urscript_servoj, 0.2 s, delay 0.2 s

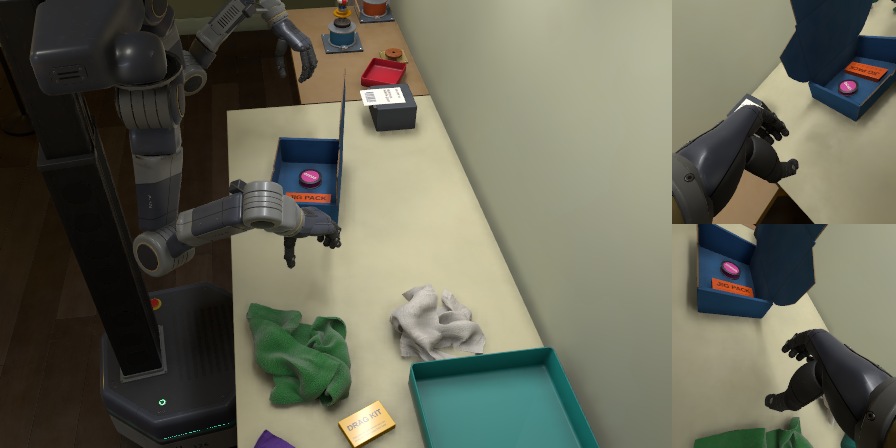R joints 102 19 -54 116 56 -108 -53, 322 -353 112, 0 1 -100, 85 53 0, 74, tips 15 3 124, 21 92 126, 3 91 125, -12 92 122, -27 92 108. L joints 55 31 -36 105 58 -105 -27, 426 245 151, -13 -16 -98, -78 62 0, 40, tips 15 -20 124, 21 -74 125, 4 -75 125, -12 -75 122, -28 -77 109. Torso joints 615. Base. Camera 140 -1222 1034, 19 70 -69, 96 -26 0
servoj([1.7872, 0.3232, -0.9503, 2.0323, 0.9694, -1.8817, -0.9255]) # right
rq_move(59) # right
set_thumb([0.015, 0.003, 0.124]) # right
set_index([0.021, 0.092, 0.126]) # right
set_middle([0.003, 0.091, 0.125]) # right
set_ring([-0.012, 0.092, 0.122]) # right
set_little([-0.027, 0.092, 0.108]) # right
servoj([0.9655, 0.5369, -0.6202, 1.8284, 1.0078, -1.8383, -0.4732]) # left
rq_move(149) # left
set_thumb([0.015, -0.020, 0.124]) # left
set_index([0.021, -0.074, 0.125]) # left
set_middle([0.004, -0.075, 0.125]) # left
set_ring([-0.012, -0.075, 0.122]) # left
set_little([-0.028, -0.077, 0.109]) # left
set_torso([0.615])
set_base([0.000, 0.000, 0.0000])

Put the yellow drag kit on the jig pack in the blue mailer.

servoj([1.6105, 0.3840, -0.6757, 1.8911, 0.7731, -1.7059, -0.6807]) # right
set_thumb([0.015, 0.002, 0.124]) # right
set_middle([0.004, 0.091, 0.125]) # right
set_little([-0.028, 0.094, 0.108]) # right
servoj([0.9656, 0.5374, -0.6201, 1.8296, 1.0079, -1.8393, -0.4724]) # left
set_middle([0.004, -0.074, 0.125]) # left
set_ring([-0.012, -0.074, 0.122]) # left
set_base([0.000, 0.000, -0.0001])
